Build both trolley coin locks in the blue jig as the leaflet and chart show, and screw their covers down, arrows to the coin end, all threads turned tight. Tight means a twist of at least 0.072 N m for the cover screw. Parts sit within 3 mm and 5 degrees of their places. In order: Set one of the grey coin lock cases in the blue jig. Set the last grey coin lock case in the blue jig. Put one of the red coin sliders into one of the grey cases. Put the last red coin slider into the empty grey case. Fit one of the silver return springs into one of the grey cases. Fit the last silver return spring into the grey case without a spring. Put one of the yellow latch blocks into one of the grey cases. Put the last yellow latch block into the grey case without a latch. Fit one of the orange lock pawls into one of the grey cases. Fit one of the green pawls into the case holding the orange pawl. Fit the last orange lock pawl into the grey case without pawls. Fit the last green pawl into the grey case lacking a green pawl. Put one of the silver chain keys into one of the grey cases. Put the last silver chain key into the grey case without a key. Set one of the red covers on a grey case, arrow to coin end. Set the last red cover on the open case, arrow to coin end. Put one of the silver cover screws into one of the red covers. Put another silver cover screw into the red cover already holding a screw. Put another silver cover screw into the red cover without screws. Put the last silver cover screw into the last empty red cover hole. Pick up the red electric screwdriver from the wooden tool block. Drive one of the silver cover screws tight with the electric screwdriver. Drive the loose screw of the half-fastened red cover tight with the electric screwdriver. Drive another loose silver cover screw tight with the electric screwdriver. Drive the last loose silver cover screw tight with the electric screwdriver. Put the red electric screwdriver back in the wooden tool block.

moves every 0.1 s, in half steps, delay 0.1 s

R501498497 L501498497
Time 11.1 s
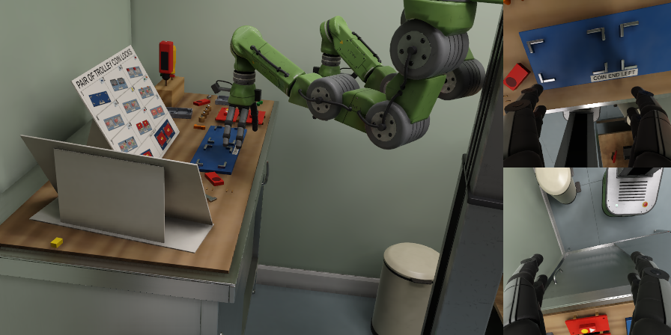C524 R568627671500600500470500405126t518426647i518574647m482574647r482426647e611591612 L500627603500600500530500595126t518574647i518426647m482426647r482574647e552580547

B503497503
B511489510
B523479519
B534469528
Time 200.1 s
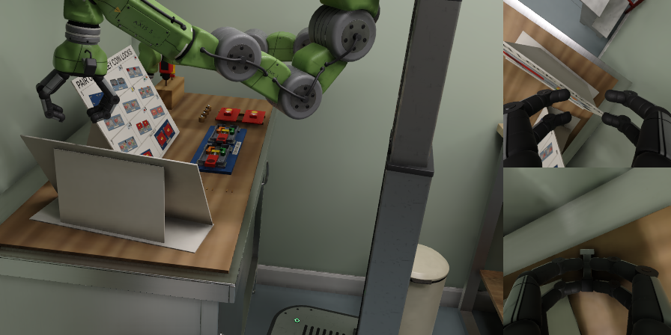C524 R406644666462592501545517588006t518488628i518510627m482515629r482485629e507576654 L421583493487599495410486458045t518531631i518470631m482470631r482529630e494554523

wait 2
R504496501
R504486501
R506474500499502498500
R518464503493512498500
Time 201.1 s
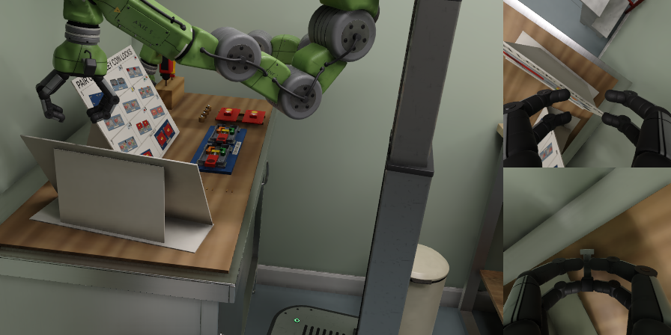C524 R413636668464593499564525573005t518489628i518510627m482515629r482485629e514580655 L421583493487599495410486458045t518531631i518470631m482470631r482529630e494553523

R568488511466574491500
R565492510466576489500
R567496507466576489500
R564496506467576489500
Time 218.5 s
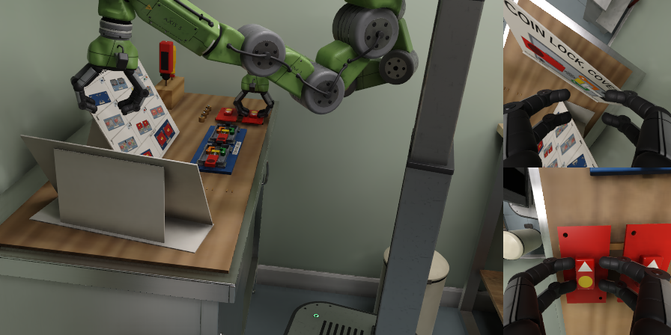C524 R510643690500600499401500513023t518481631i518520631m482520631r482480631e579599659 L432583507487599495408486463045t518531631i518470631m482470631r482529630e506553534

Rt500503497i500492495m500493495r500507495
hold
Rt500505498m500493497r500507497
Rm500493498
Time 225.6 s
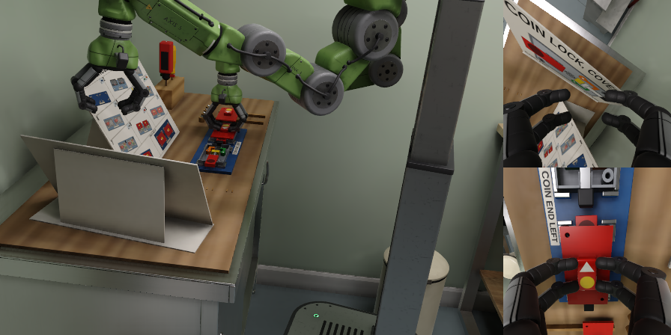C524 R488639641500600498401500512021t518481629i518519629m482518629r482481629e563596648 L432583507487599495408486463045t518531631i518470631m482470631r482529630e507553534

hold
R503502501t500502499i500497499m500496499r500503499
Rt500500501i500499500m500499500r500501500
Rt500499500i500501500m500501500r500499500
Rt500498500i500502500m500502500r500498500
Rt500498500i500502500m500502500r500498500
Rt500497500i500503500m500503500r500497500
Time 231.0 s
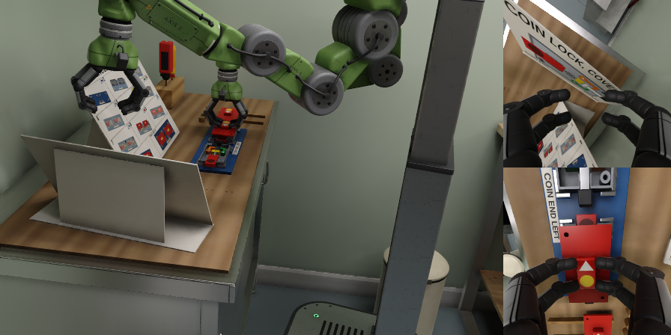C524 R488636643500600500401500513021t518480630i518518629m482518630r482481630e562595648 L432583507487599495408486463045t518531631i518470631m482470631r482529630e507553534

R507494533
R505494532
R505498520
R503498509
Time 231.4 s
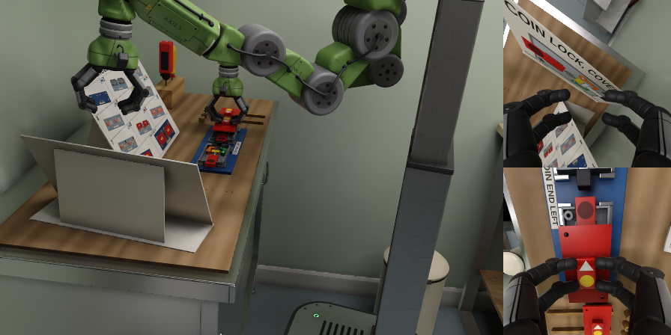C524 R489635648500600500401500513021t518480630i518518629m482518630r482481630e563594649 L432583507487599495408486463045t518531631i518470631m482470631r482529630e507553534

hold
hold
R499500485499500498500e494492496
R499502473499502496500e488490491
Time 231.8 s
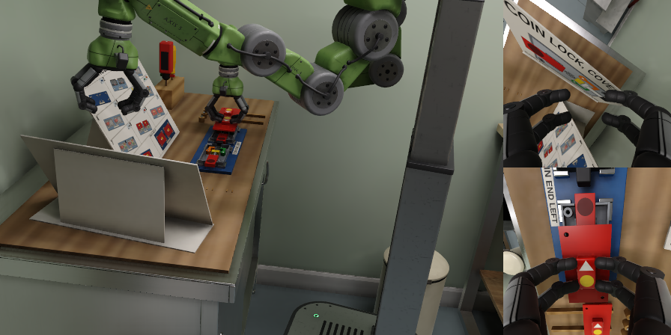C524 R488635648501600500401501513021t518480630i518518629m482518630r482481630e563594649 L432583507487599495408486463045t518531631i518470631m482470631r482529630e507553534

R498504469
R499508473
R500504481
R503504490
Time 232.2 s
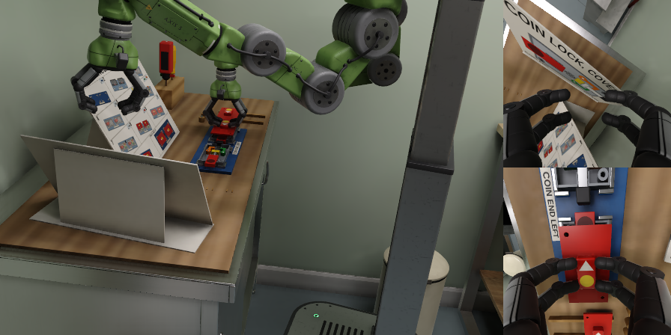C524 R488637642502600500401502514021t518480630i518518629m482518630r482481630e561594647 L432583507487599495408486463045t518531631i518470631m482470631r482529630e507553534

R503504497
R502506499
R503506501
R503504503
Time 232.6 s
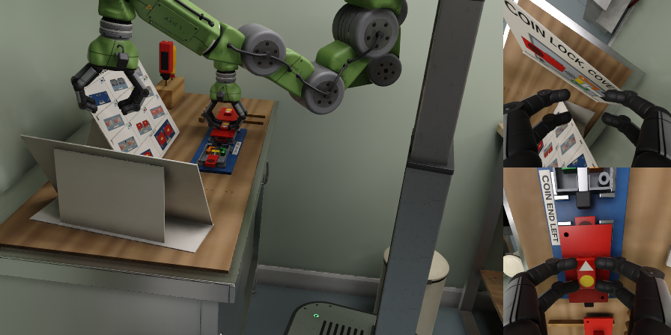C524 R488638641502600500401502514021t518480630i518518629m482518630r482481630e561594647 L432583507487599495408486463045t518531631i518470631m482470631r482529630e507553534

R503502503
hold
R503500501
R503502501
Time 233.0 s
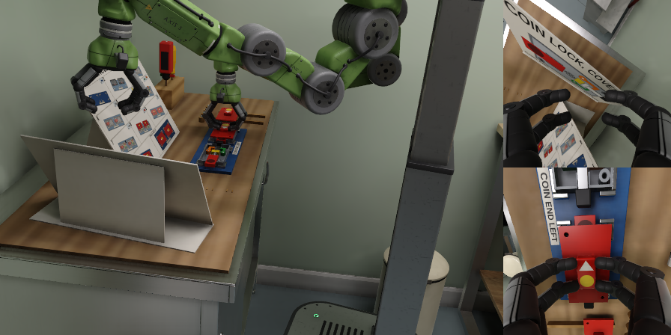C524 R488638641502600500401502514021t518480630i518518629m482518630r482481630e561595647 L432583507487599495408486463045t518531631i518470631m482470631r482529630e507553534

hold
R503500501
R503500501
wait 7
R503498501
R503498503
hold
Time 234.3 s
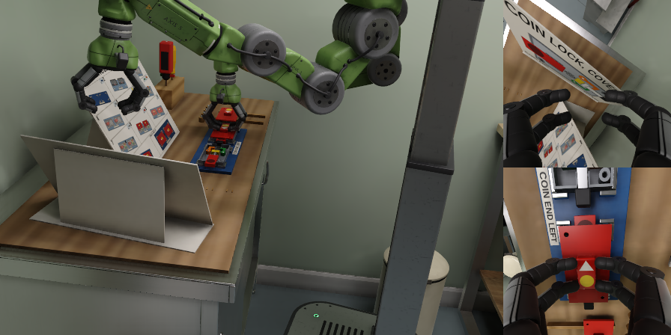C524 R488639642502600500401502514021t518480630i518518629m482518630r482481630e561595647 L432583507487599495408486463045t518531631i518470631m482470631r482529630e507553534

hold
hold
R504500501
R504502501
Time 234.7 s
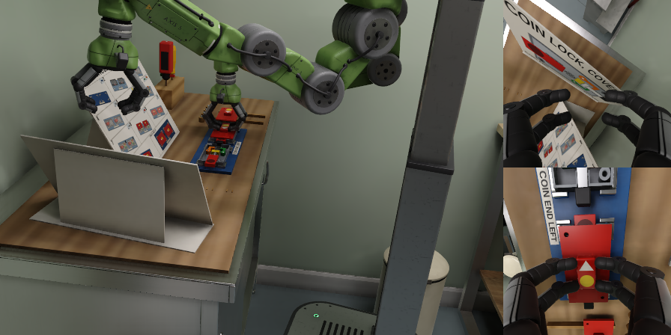C524 R488639642502600500401502514021t518480630i518518629m482518630r482481630e561595647 L432583507487599495408486463045t518531631i518470631m482470631r482529630e507553534

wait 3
Rt500502499i500497499m500496499r500505498
Rt500500501i500499500m500499500r500501500
Rt500499500i500501500m500501500r500499500
R503502501t500498500i500502500m500502500r500498500
Rt500498500i500502500m500502500r500498500
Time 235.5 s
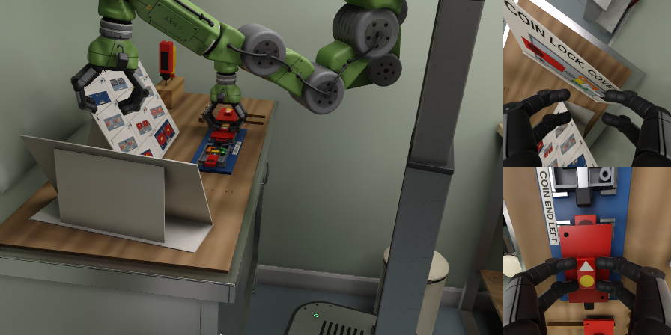C524 R488639642502600500401502514024t518479630i518519630m482519630r482480630e562595647 L432583507487599495408486463045t518531631i518470631m482470631r482529630e507553534

Rt500497500i500503500m500503500r500497500
Rt500497500i500503500m500503500
Rt500498500i500503500m500503500r500498500
Rr500498500
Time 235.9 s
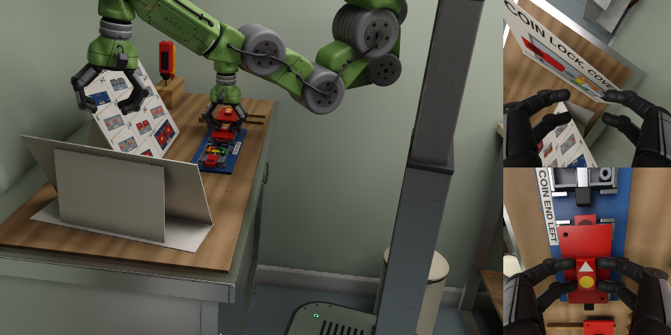C524 R488639642502600499401502514031t518476630i518522630m482523630r482477630e562595647 L432583507487599495408486463045t518531631i518470631m482470631r482529630e507553534

hold
R503494501t500500501i500501501
R503488501
R504476505
R504464511i500501500
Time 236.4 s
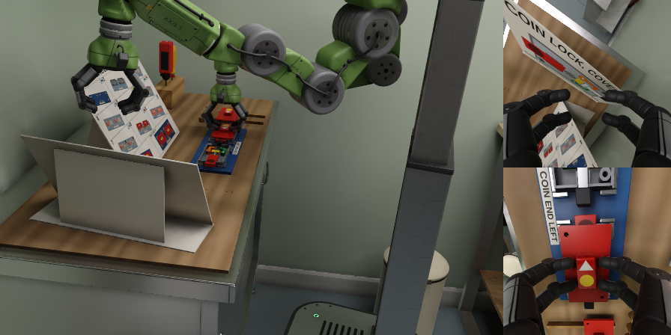C524 R488638642502600500401502514032t518475631i518524631m482524630r482475631e561594647 L432583507487599495408486463045t518531631i518470631m482470631r482529630e507553534

R504458518
R505460521
R505470520
Re499482503
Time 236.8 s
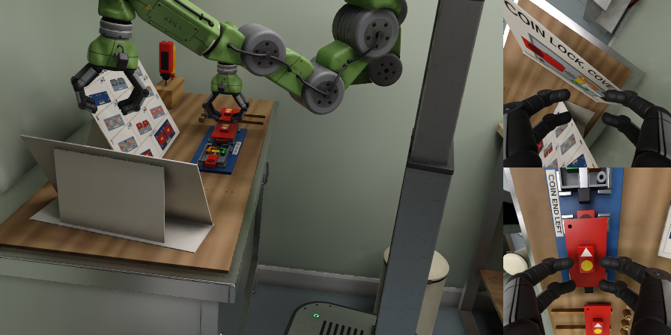C524 R488630645502600499401502514033t518475631i518525631m482524630r482475631e561589649 L432583507487599495408486463045t518531631i518470631m482470631r482529630e507553534

hold
hold
hold
R504498518t500499500i500501500m500502500r500499500
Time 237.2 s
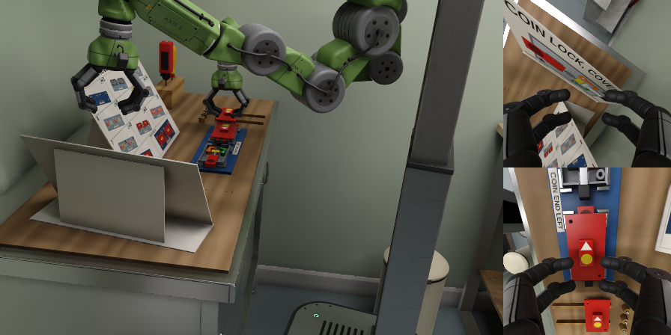C524 R488629646502600500401502514033t518475631i518525631m482524630r482475631e561588649 L432583507487599495408486463045t518531631i518470631m482470631r482529630e507553534

R504498537
R505498562
R507500580501500502500t500499500r500499500
R506500602
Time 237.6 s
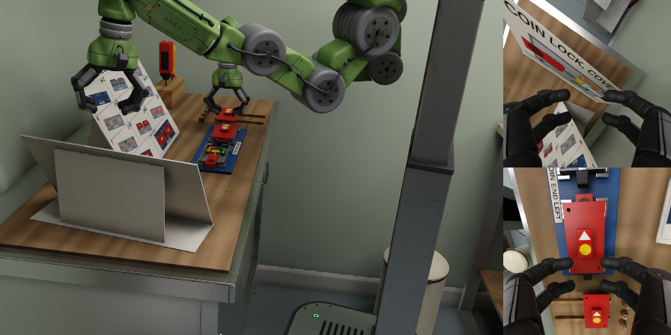C524 R488629654502600499401502514035t518475631i518525631m482526630r482475631e562588652 L432583507487599495408486463045t518531631i518470631m482470631r482529630e507553534

R507500616
R508502624501498502500
R507506623
R506512608
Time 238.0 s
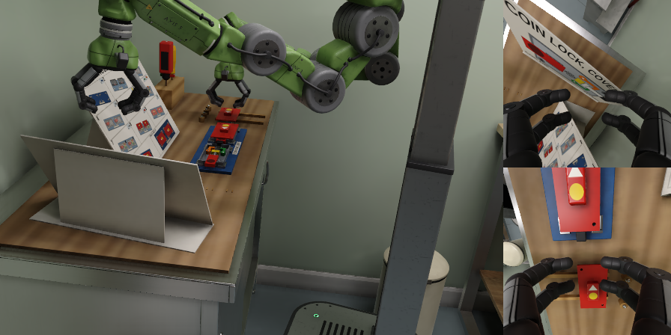C524 R489630675501600499401501513035t518474631i518526631m482526630r482474631e561588658 L432583507487599495408486463045t518531631i518470631m482470631r482529630e507553534

R505514592503498501500
R507516568
R506512547
R504506524
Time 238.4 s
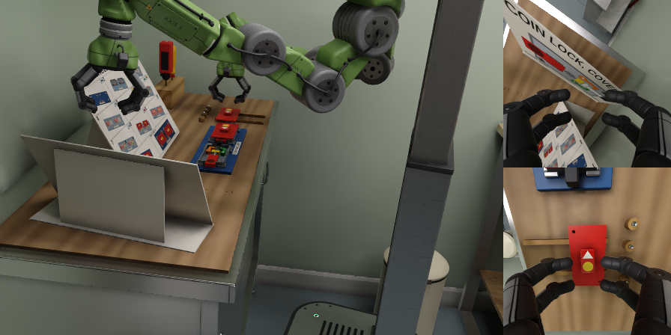C524 R490633695501600499401501512035t518474631i518526631m482526630r482474631e559588667 L432583507487599495408486463045t518531631i518470631m482470631r482529630e507553534

hold
hold
hold
hold
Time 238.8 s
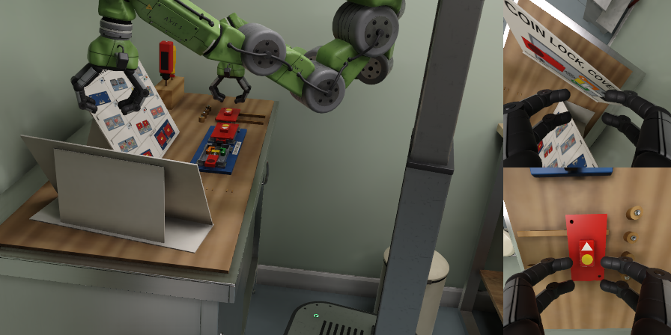C524 R490633697500600500401500512035t518474631i518526631m482526630r482474631e559589667 L432583507487599495408486463045t518531631i518470631m482470631r482529630e507553534

R501510491
R500524481
R499536479
R501538485
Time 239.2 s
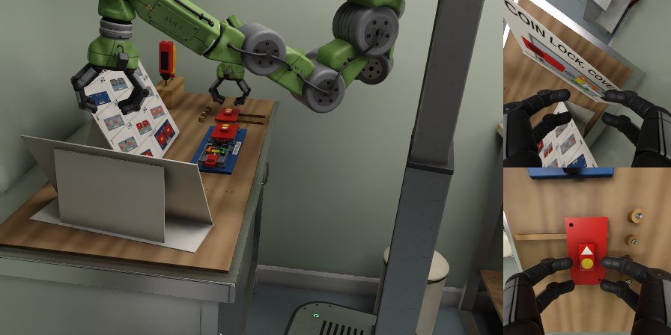C524 R489637694500600500401500512035t518474631i518526631m482526630r482474631e559591666 L432583507487599495408486463045t518531631i518470631m482470631r482529630e507553534

R502532493
R504522499
R503510501
hold
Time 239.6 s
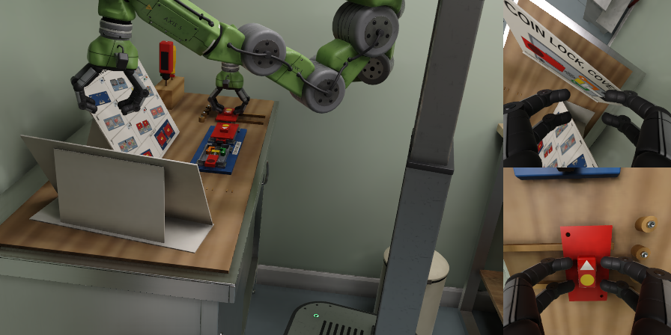C524 R489643693500600500401500512035t518474631i518526631m482526630r482474631e560594665 L432583507487599495408486463045t518531631i518470631m482470631r482529630e507553534

hold
hold
hold
R503500501499502503500t500503500i500497500m500498500r500503500
Rt500509500i500492500m500492500r500508500
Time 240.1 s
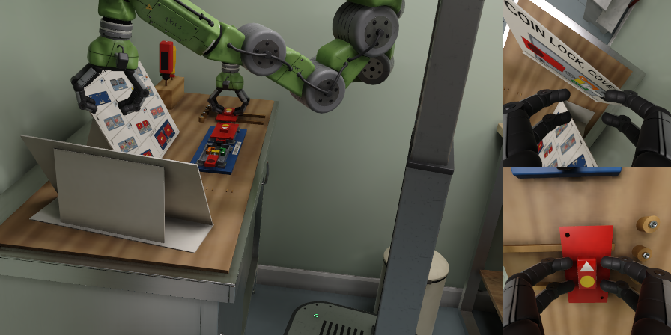C524 R489643692500600500401500512035t518474631i518525631m482526630r482474631e560595665 L432583507487599495408486463045t518531631i518470631m482470631r482529630e507553534

Rt500504500i500497500m500497500r500503500
Rt500502499i500497499m500496499r500504499
Rt500502498i500494497m500494497r500506497
Rt500505497i500491496m500491496r500509496
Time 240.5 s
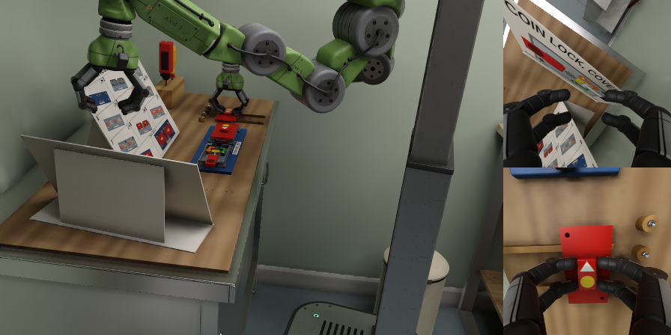C524 R489643693499600500401499513026t518479630i518521630m482521630r482479630e560595665 L432583507487599495408486463045t518531631i518470631m482470631r482529630e507553534

hold
Rt500505498
Rr500507497e496484501
hold
R503498501
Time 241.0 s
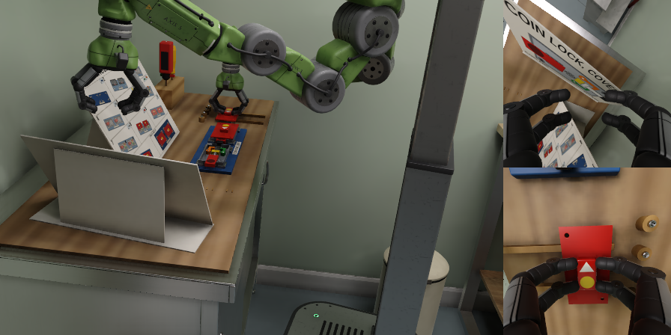C524 R489643693499600500401499513021t518481630i518519629m482519629r482481629e560594665 L432583507487599495408486463045t518531631i518470631m482470631r482529630e507553534

R503496501
R503488501
R502476499
R503462490
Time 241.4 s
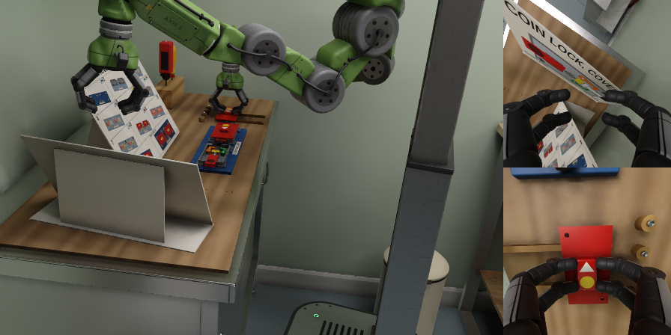C524 R489642693499600500401499513021t518481630i518519629m482519629r482481629e560593665 L432583507487599495408486463045t518531631i518470631m482470631r482529630e507553534

R502452476
R499456443
R494466411
R494482387
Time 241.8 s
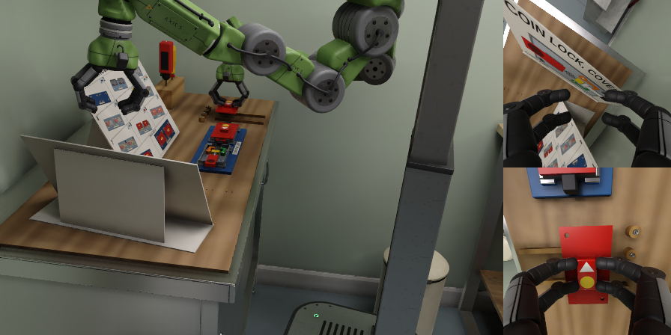C524 R488633685499600500401499513021t518481630i518519629m482519629r482481629e561590661 L432583507487599495408486463045t518531631i518470631m482470631r482529630e507553534

R493492377
R494498373
R494498373
R494500375
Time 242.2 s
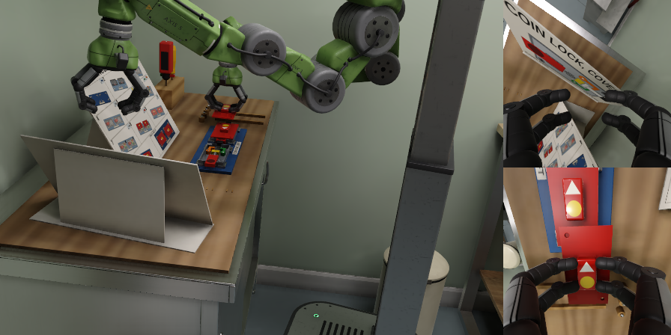C524 R487632659499600500401499513021t518481630i518519629m482519629r482481629e561592652 L432583507487599495408486463045t518531631i518470631m482470631r482529630e507553534

R492498376
R492498376
R492498374
R494500379
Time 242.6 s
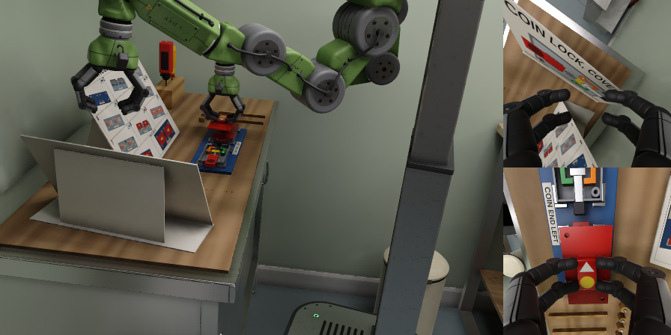C524 R485632633500600500401499513021t518481630i518519629m482519629r482481629e558593643 L432583507487599495408486463045t518531631i518470631m482470631r482529630e507553534

R494500386
R496502404
R497506425498500501500
R499512454
